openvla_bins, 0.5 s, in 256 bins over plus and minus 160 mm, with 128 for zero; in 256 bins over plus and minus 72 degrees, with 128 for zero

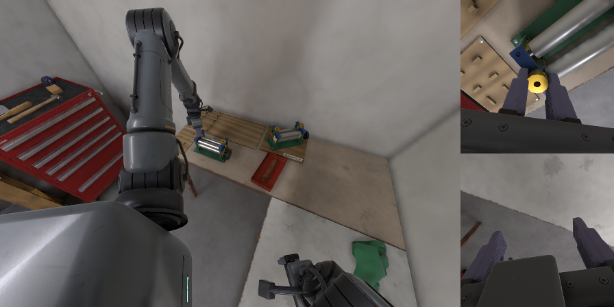R 154 336 388, 0 61 79, 15 78 -61, 94. L -183 -122 894, 0 61 79, 31 75 -58, 27. Base. Head 82 52. Camera 755, 0 -61 -79

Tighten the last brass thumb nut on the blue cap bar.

128 128 128 128 128 128 255 128 128 129 128 191 209 1 128 128 128 128 128
